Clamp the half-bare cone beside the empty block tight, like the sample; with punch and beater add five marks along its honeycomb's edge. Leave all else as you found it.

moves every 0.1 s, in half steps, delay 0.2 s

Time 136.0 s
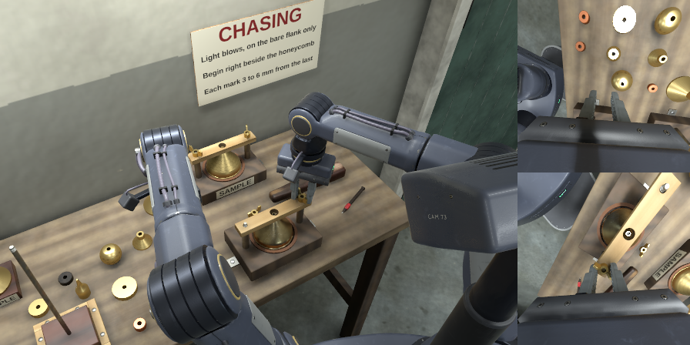C545 R523685415500600500407500536023e588621371 L462685387506599491449511585025e481618318

hold
hold
hold
R503498497500504500519
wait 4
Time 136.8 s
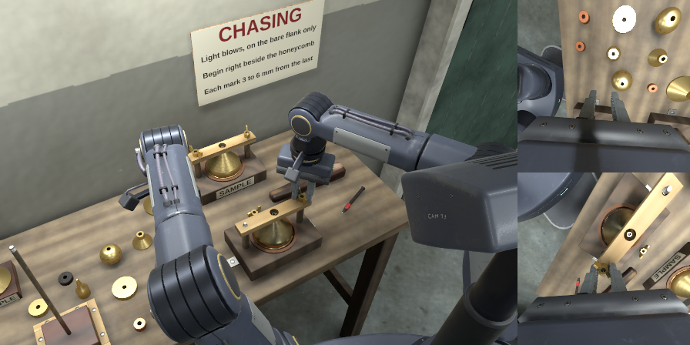C545 R523685415500600500405500531021e588621371 L462685387506599491449511585025e481618318

hold
L504500501
R503486500 L513502513
R503470500502498501500 L527506527
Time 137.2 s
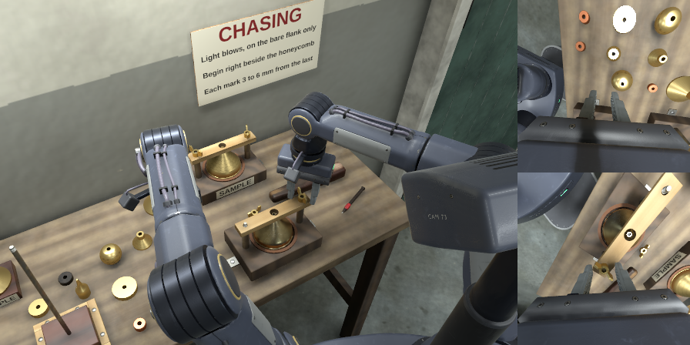C545 R524685415500600500405500532040e588621371 L462685387506599491449511585025e481618318

R504444501505490504500 L545514549
R507418503508480506500 L560520569
R513402506512468510500 L567522577
R517394508517456514500 L571522578502500501500
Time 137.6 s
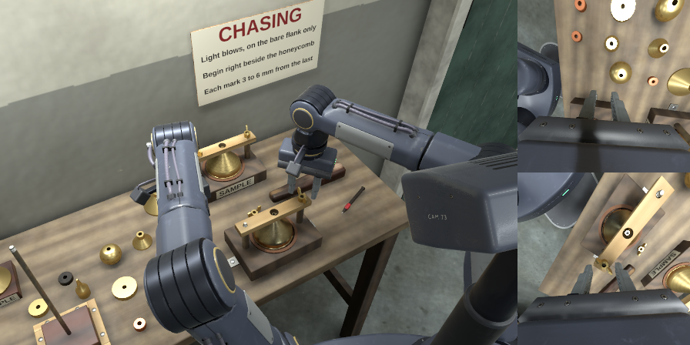C545 R524678415499600501404499530040e589621370 L468687394506599491449511585025e479618323

R518394509519450515500 L571520578
R520394511520446514500 L571522581
R523398513525444510500 L568522578
R521404515527442509500 L562520570
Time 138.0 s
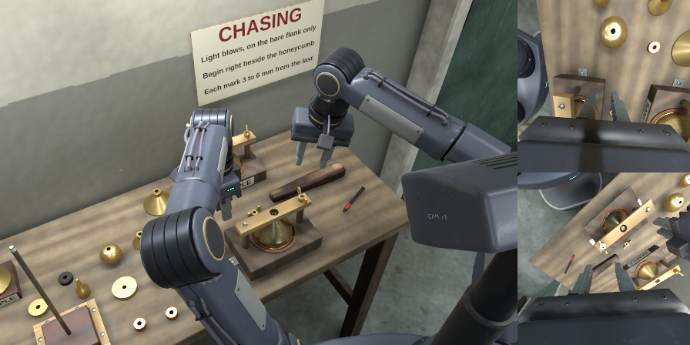C545 R526656417488599511401488499040e596618367 L482692411505599491449511585025e475621339

R520420516526440506500 L545514549
R521438522526438503500 L529508531
R521464525524438499500 L514502514
R519488528521438496500
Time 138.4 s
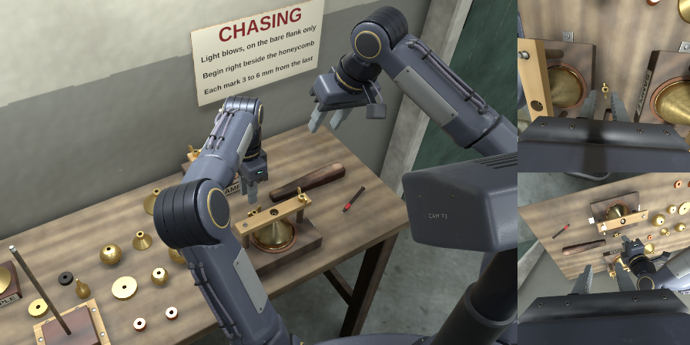C545 R531636421474594520412486454040e601618367 L495697426505599490449511585025e476626355

R516518531518438494500
R516544534515438491500
R518568535509440489500
R522584536503442490500
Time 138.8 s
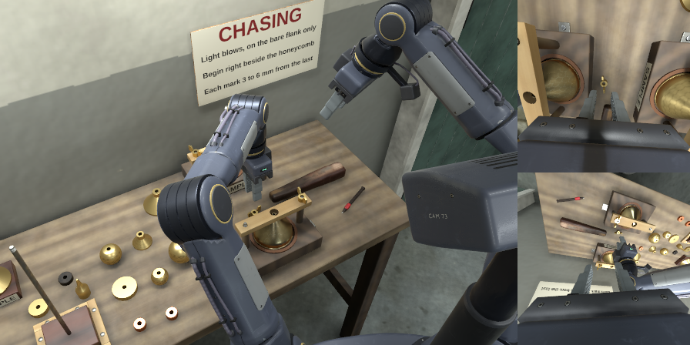C545 R535633427466592521442497418040e605618370 L496697428505599491449511585025e476627358

R525594533499444492500
R526594529499446492500
R531598525498448493500
R536598522495448493500
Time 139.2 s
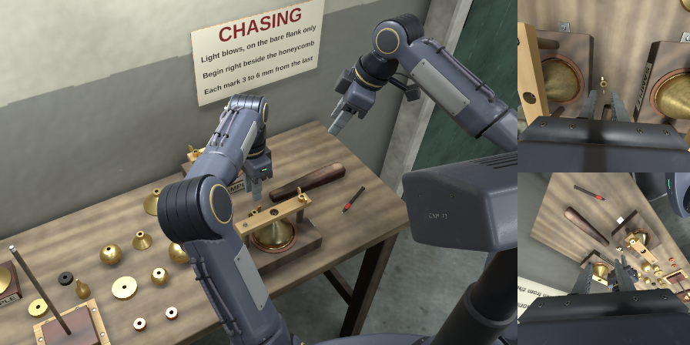C545 R539651435466594509483503401040e610621376 L496697428505599491449511585025e476627357

R545598521495444496500
R549592516494442501500
R554588513495442503500
R555584511495442506500
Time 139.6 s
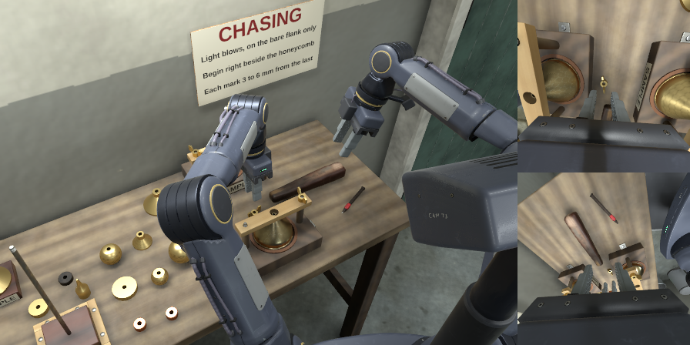C545 R547672441470595493524500403040e614626384 L496697428505599491449511585025e476627357

R559578509495442509500
R556566507495446509500
R542546503497460507500
R527528501498474506500
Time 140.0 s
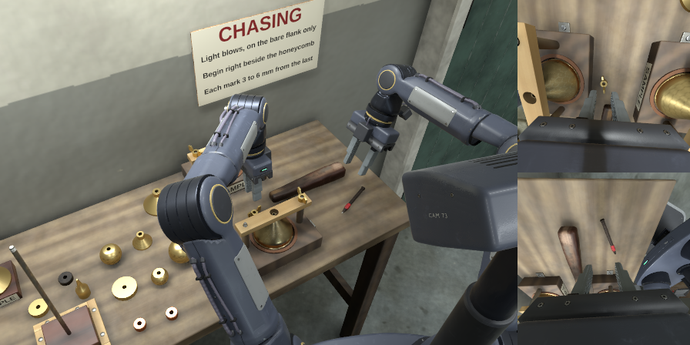C545 R559691444472593476563498422040e619633393 L496697428505599491449511585025e476627357

R514512498500488503500
hold
hold
hold
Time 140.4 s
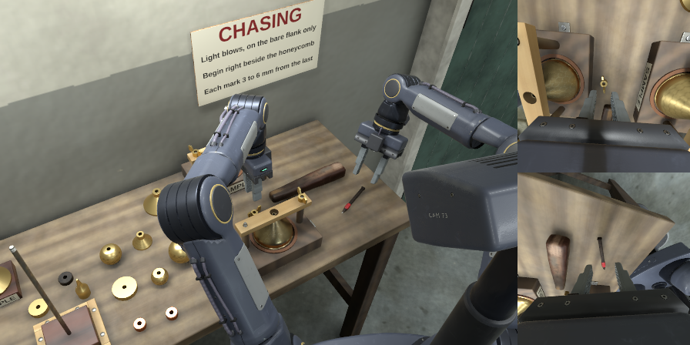C545 R566699444474591468578500438040e622637397 L496697428505599491449511585025e476627357

hold
hold
L501508498
L501518496
L501536496
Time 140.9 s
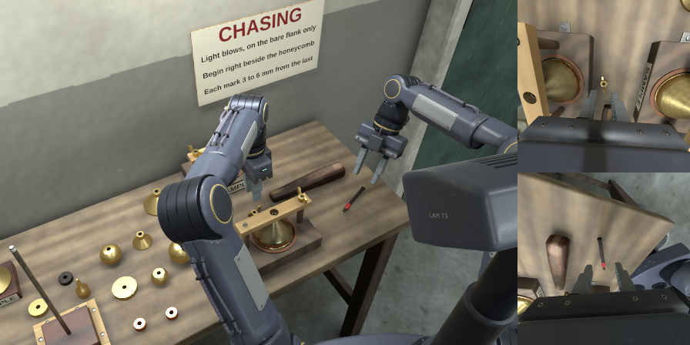C545 R565699444474591468578500438040e622637397 L496697428505599491449511585025e476627357

L502550494
L502554494
L503548493
L502536494
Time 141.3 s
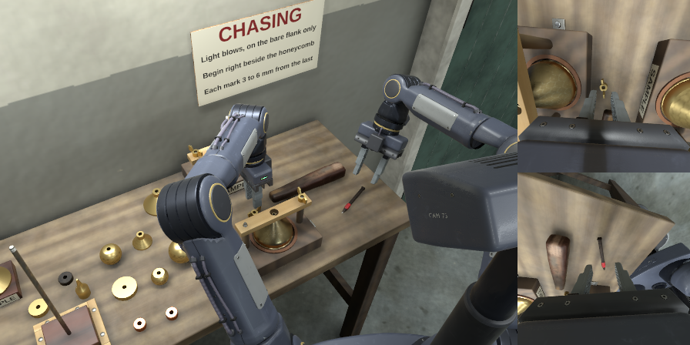C545 R565699444474591468578500438040e622637397 L497705427505599491449511585025e476627358

L501524496
hold
L501502498
hold
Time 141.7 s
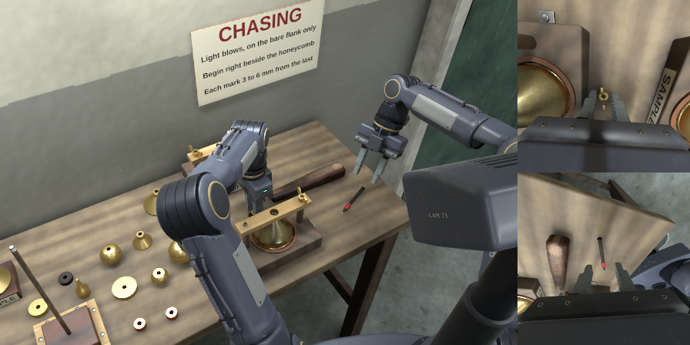C545 R565699444474591468578500438040e622637397 L497714426505599491449511585025e475629360

L501498498502500501475
hold
hold
hold
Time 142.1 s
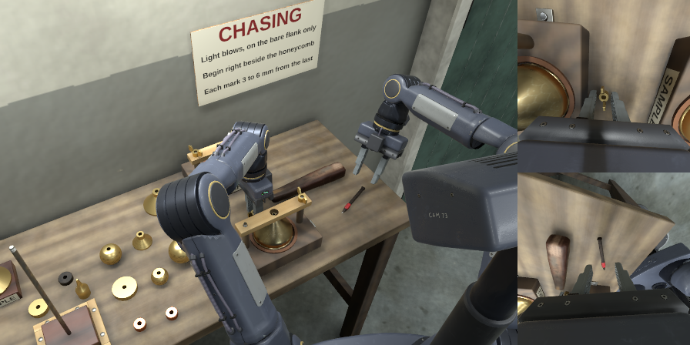C545 R565699444474591468578500438040e622637397 L497714426505599491449510585025e475629360

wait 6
L498498499
hold
hold
hold
L500488500
L499472502
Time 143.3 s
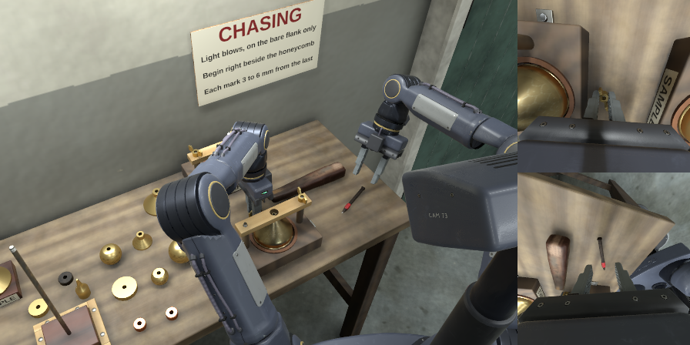C545 R565699444474591468578500438040e622637397 L497714426505600491449510585015e475628360

L499450502500494500500
L497432500500488500500
L498418499502478501500
L500410500502470504500
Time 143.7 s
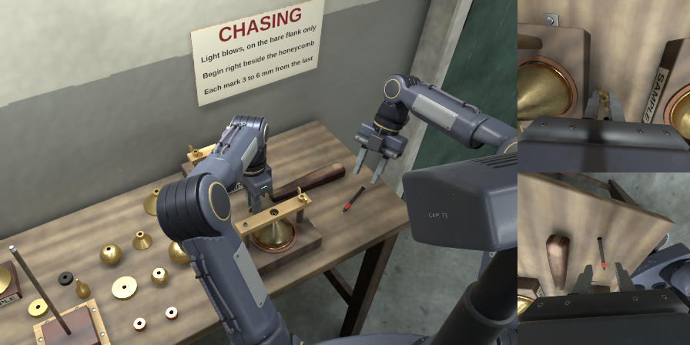C545 R565699444474591468578500438040e622637397 L497708427505600491447510585015e475627359

L500408497502466504500
L499412494502464504500
L498420486502464504500
L496428476502464504500
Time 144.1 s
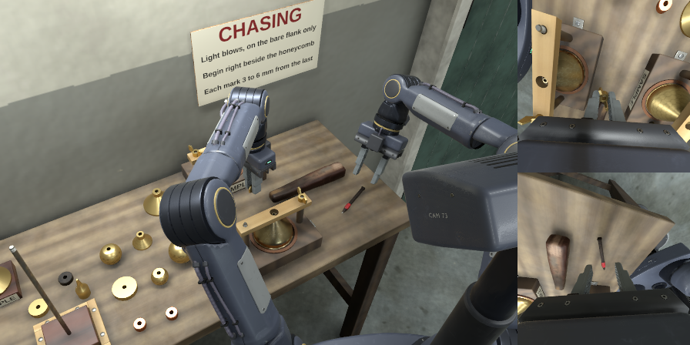C545 R565699444474591468578500438040e622637397 L496689427504600494431508572015e478624354

L495446462502466504500
L493462445502466504500
L492478427503466503500
L489492414503466503500
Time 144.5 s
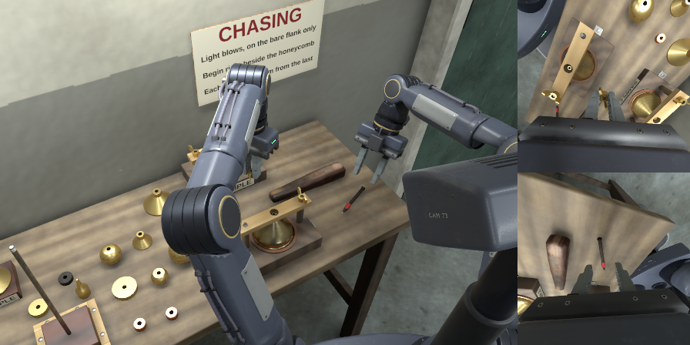C545 R565699444474591468578500438040e622637397 L495674422503600496414504551015e480621347

L491500413503468503500
L490500420502470501500
L493498438502476501500
L497498462500486500500
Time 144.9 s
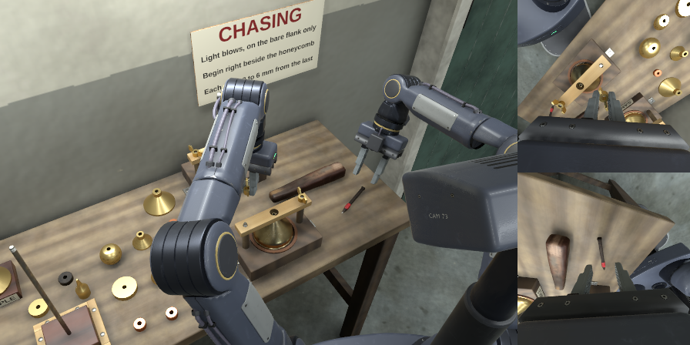C545 R565699444474591468578500438040e622637397 L494672405501600499404501528015e480618329

hold
L499500494
hold
hold
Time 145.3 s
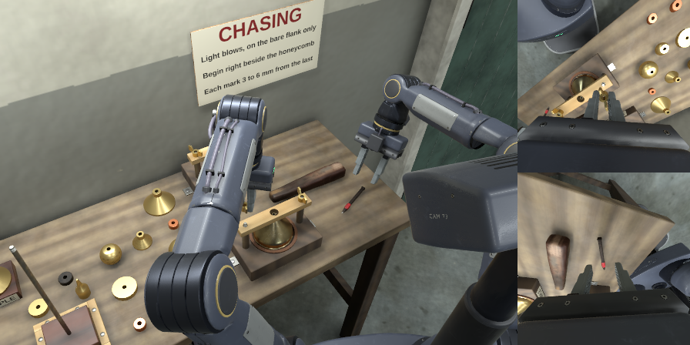C545 R565699444474591468578500438040e622637397 L493672396501600500401501516015e480618319

L501504498502500501500
L501514498
L503528497500500503500
L503538497
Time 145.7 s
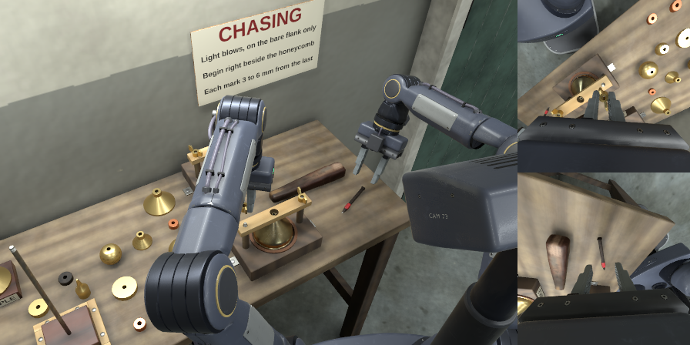C545 R565699444474591468578500438040e622637397 L492672396501600500401501516015e480618319

L501538498
L500532497
L500522497
L501516498500506500500
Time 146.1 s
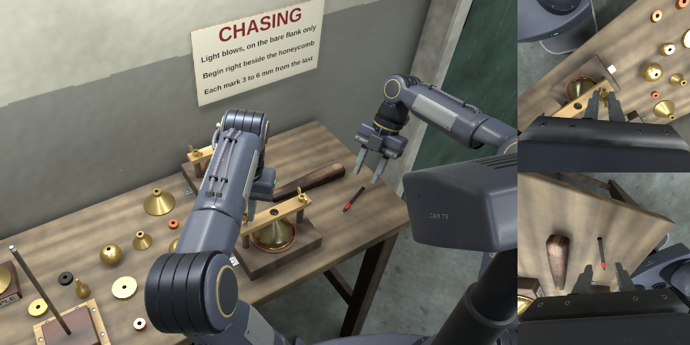C545 R565699444474591468578500438040e622637397 L493680396499600500401499516015e480618319

L500508500500542500500
L500502500500580500500
L500498497500596500500
L498496499500600503500
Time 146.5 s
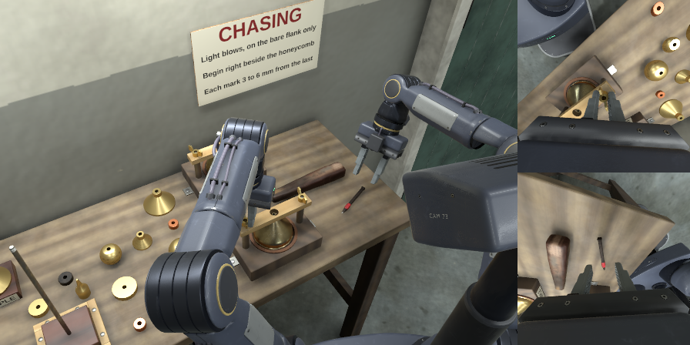C545 R565699444474591468578500438040e622637397 L493684396500600500404500530015e480618319

L498496499500600503500
L498496499499600502500
L498496499499600502500
L498496499499600502500
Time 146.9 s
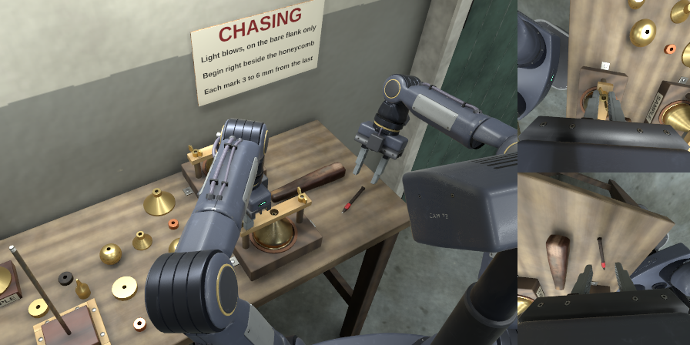C545 R565699444474591468578500438040e622637397 L493684396500600500449500586015e480618319

L498498499499600502500
L498498499499602502500
L500498500502600501500
L500496500502596501500
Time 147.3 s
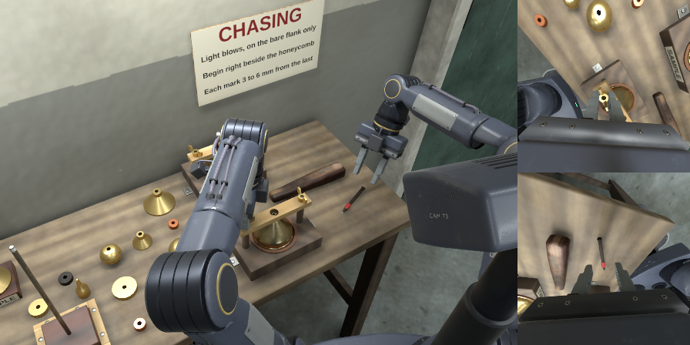C545 R566699444474591468578500438040e622637397 L493684396500600500522500598015e480618319

L500494500499558502500
L498490499
L498488499502504501500
hold
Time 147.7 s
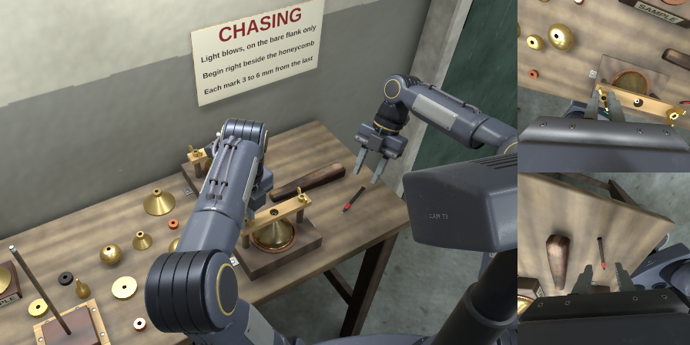C545 R565699444474591468578500438040e622637397 L493684396500600500575500566015e480618319

hold
L498492499500498500500
L501498498500500500500
hold
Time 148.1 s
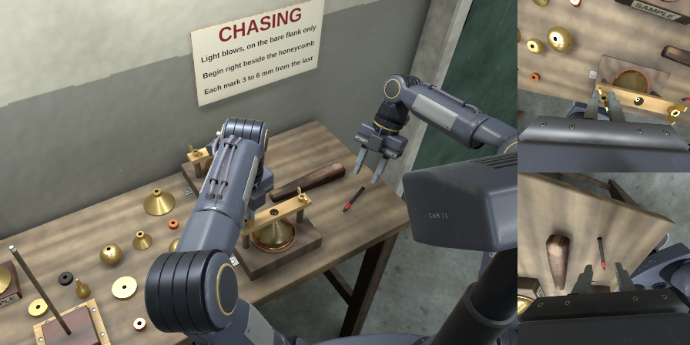C545 R565699444474591468578500438040e622637397 L493684396500600500576500565015e480618319

hold
hold
L500498497500500500531
hold
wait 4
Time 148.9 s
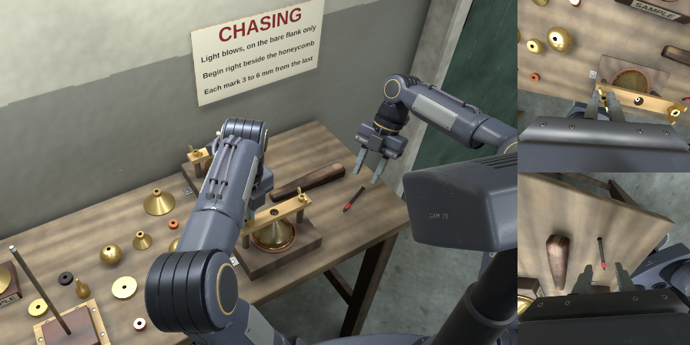C545 R565699444474591468578500438040e622637397 L493684396500600500577500564015e480618319

hold
hold
hold
L500498490500490500500
L499494479500478500500
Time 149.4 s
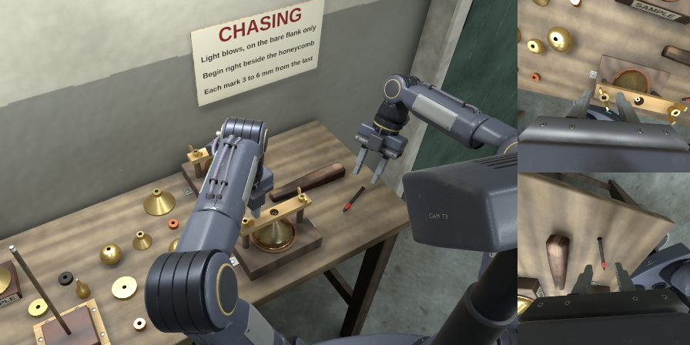C545 R565699444474591468578500438040e622637397 L493683396500600500577500564046e480618319

L506494474502474501500
L513498477502474501500
L510500472500474500500
L500500464501476498500
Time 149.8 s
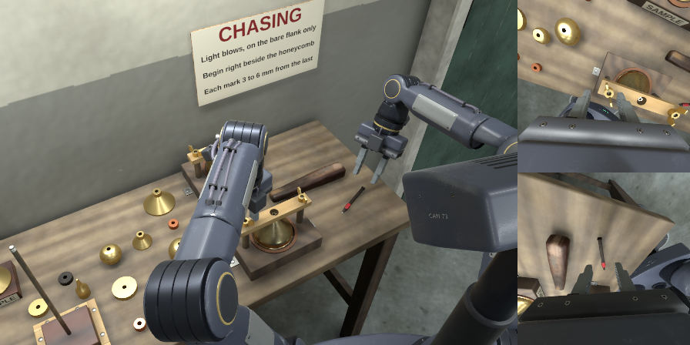C545 R565699444474591468578500438040e622637397 L493683393499600500568500574046e480618315

L488500464501476498500
L478498470500474500500
L471498485499474502500
L472500500500476500500
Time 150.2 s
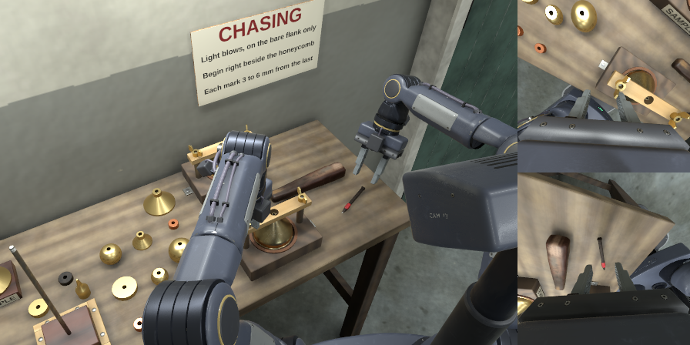C545 R566699444474591468578500438040e622637397 L493683387500600501552499585047e481619308

R500500500 L473500511500476500500
L473500514500474500500
L482500522500474500500
L499498530500474500500
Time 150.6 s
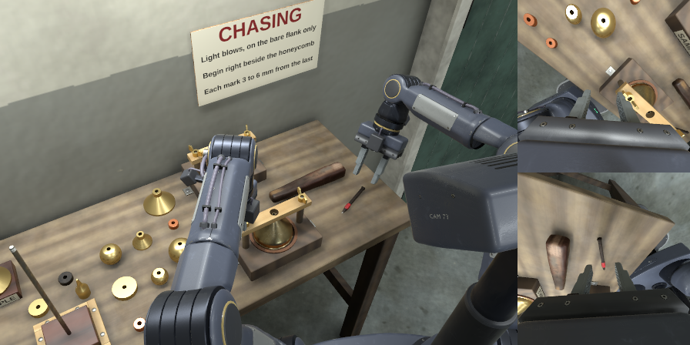C545 R565699444474591468578500438040e622637397 L488683386500600501536500593046e482619307

L516498534500474500500
L527498530502474501500
L537500517502476501500
L543500504501476498500
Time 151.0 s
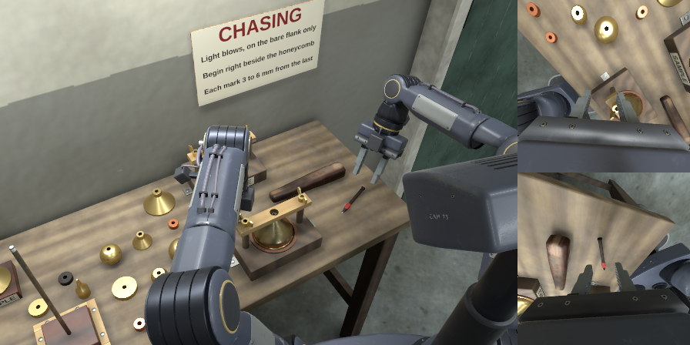C545 R565699444474591468578500438040e622637397 L486683392500600500517500599045e481618314

L545500495501474498500
L546500491501474498500
L535500479500476500500
L524500468500476500500
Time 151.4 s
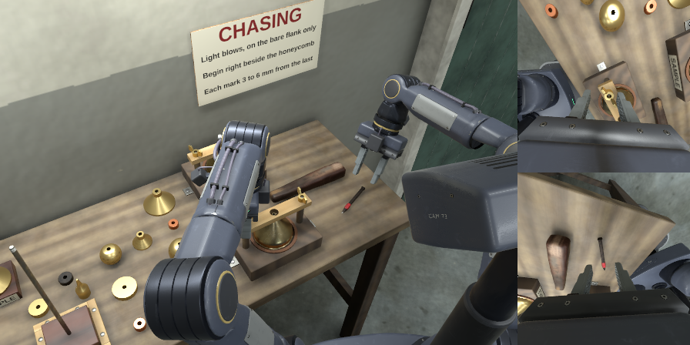C545 R565699444474591468578500438040e622637397 L495683394499600500497500600046e480618317

L507498462500476500500
L493498464500476500500
L480500474500476500500
L474500484500474500500
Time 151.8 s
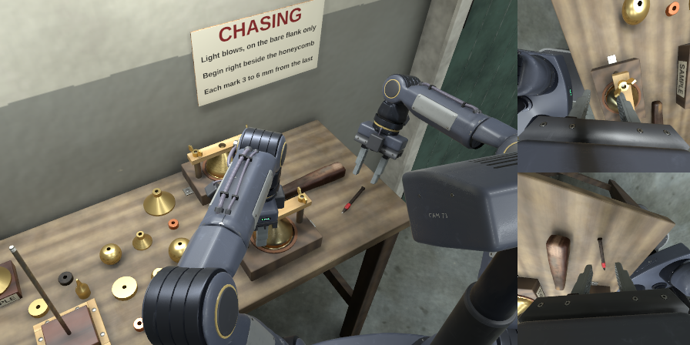C545 R565699444474591468578500438040e622637397 L500684389499600500479499598047e481618312

L471500492500474500500
L468500498500474500500
L473498514500474500500
L480498528500474500500
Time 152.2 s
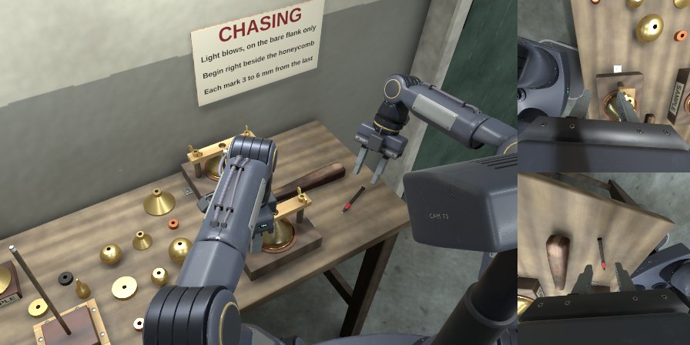C545 R566699444474591468578500438040e622637397 L495684385499600500461499592046e482619307

L494500536500474500500
L510500539502474501500
L522500536502474501500
L530500529501476498500
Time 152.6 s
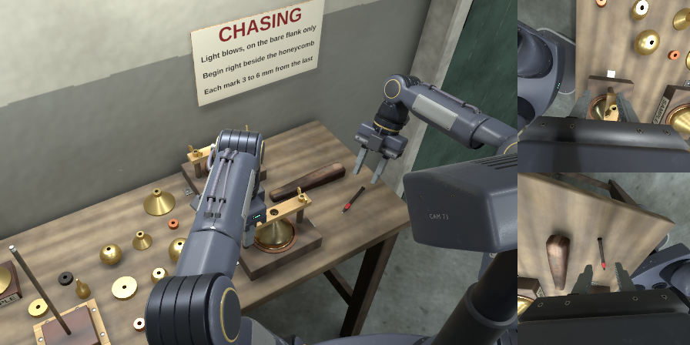C545 R565699444474591468578500438040e622637397 L491684390500600500444500583045e481618312

L536498522501476498500
L541498513500476500500
L540500499500476500500
L535500485501474498500
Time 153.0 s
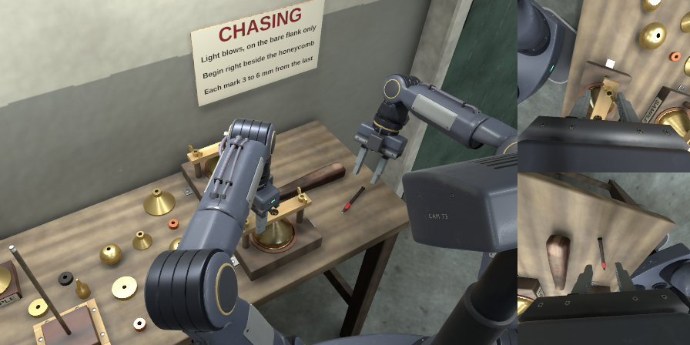C545 R565699444474591468578500438040e622637397 L497684397499600500429500570046e480618320

L523500472501474498500
L509500466500476500500
L496500466500476500500
L488500470500476500500
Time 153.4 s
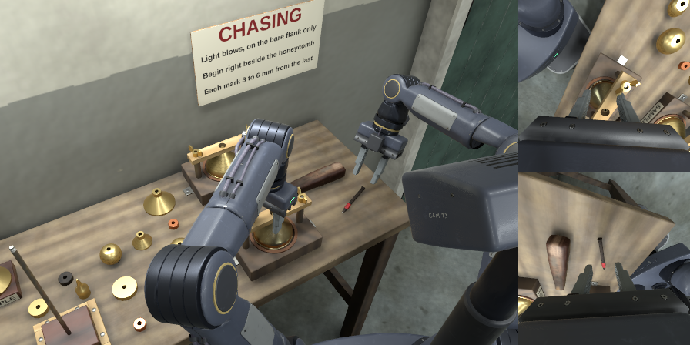C545 R565699444474591468578500438040e622637397 L504684395500600500417499555046e480618320

L478500477500474500500
L471500485500474500500
L467498499500474500500
L466498514500474500500
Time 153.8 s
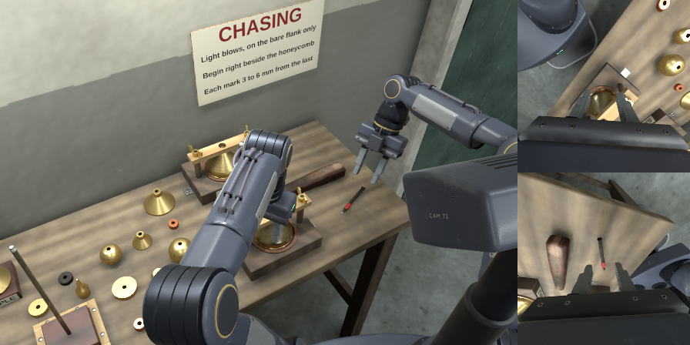C545 R566699444474591468578500438040e622637397 L501684389499600500408499539046e481618313

L475500528500474500500
L488500537500476500500
L499500543502476501500
L503498544502476501500
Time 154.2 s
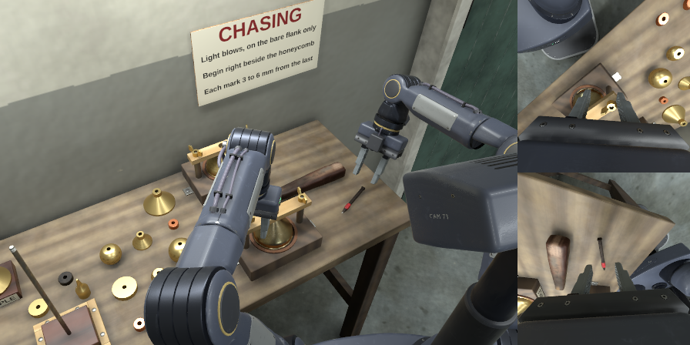C545 R565699444474591468578500438040e622637397 L495684391500600500402500520046e481618314

L515498538500474500500
L526500529501476498500
L536500516503476500500
L539500503502474501500
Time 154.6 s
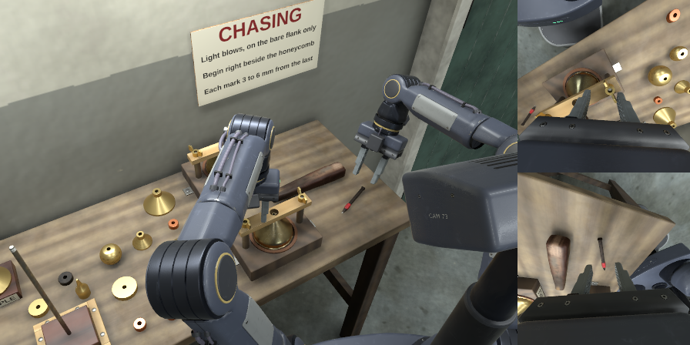C545 R565699444474591468578500438040e622637397 L496684400499600500400499501046e480618324

L532500490500474500500
L522498476501476498500
L512498469501476498500
L509500466500474500500
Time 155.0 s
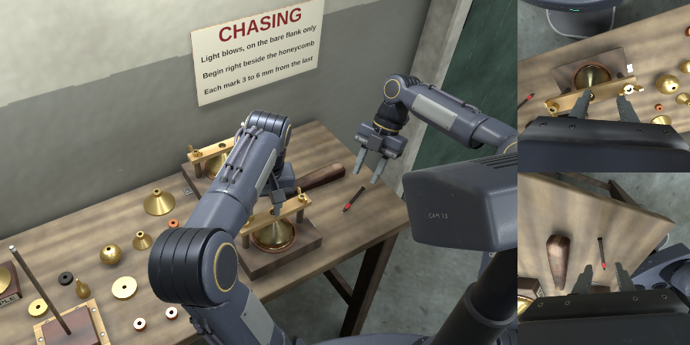C545 R565699444474591468578500438040e622637397 L503685402499600500402499482046e480618327

L497500469500474500500
L479498475501476498500
L467500484500474500500
L461500494500474500500
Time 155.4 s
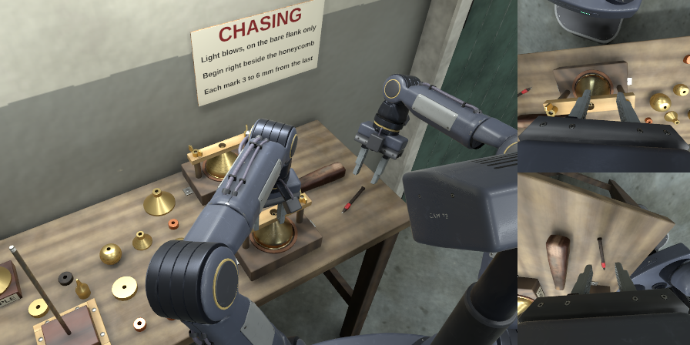C545 R566699444474591468578500438040e622637397 L504685396499600501407499464046e480618321

L461500510500474500500
L467498525500474500500
L472498534500476500500
L475500534500476500500
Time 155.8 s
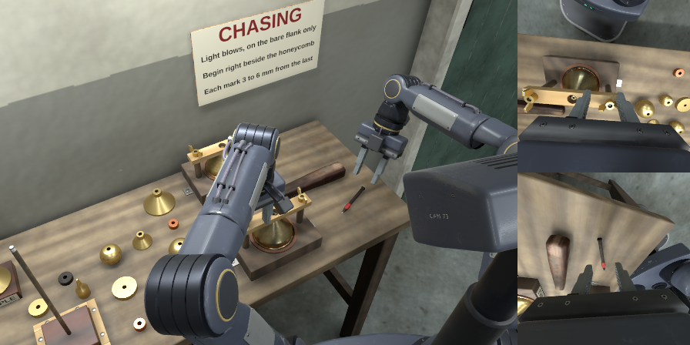C545 R565699444474591468578500438040e622637397 L497685395500600501416500446046e480618318

L488500506502474501500
L500500472502476501500
L505498468502484501500
L504500485500494500500
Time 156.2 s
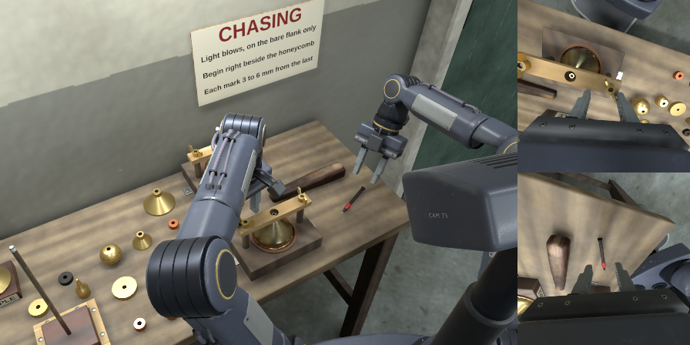C545 R565699444474591468578500438040e622637397 L492685400500600500427500431046e480618323

hold
L501498498500500500460
L500498497500500500460
L500498497500500500460
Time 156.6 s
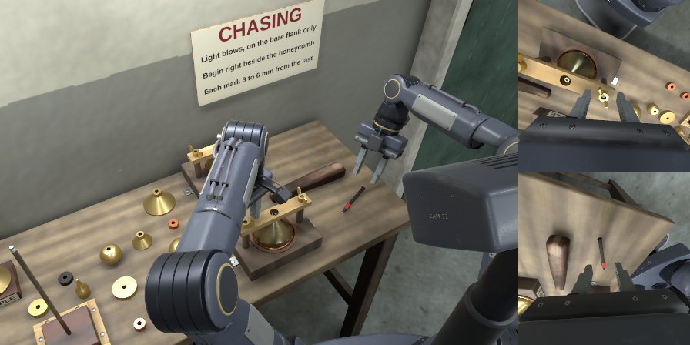C545 R565699444474591468578500438040e622637397 L493685396500600500433500426046e480618319

hold
hold
L501500498500500500465
hold
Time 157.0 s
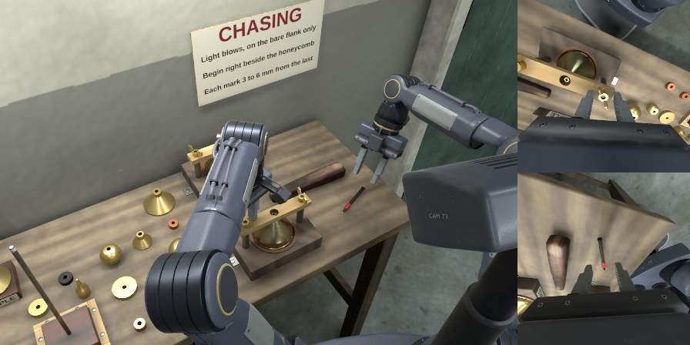C545 R565699444474591468578500438040e622637397 L493685396500600500433500426028e480618319

hold
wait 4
L501498498500546500500
L501498498499592502500
L501498498499610502500
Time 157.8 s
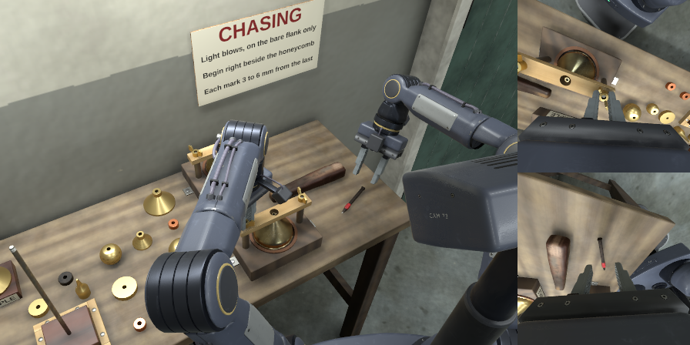C545 R565699444474591468578500438040e622637397 L493685396500600500433500426015e480618319

L500498497499608502500
L500498497499610502500
L500498497499606502500
L500498497499592502500
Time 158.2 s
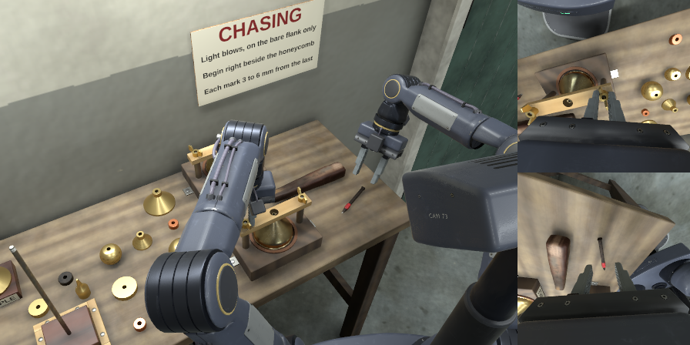C545 R565699444474591468578500438040e622637397 L493685396500600500400500491015e480618319

L500498497499582502500
L500498500499578502500
L500498500499576502500
L500498500500576500500
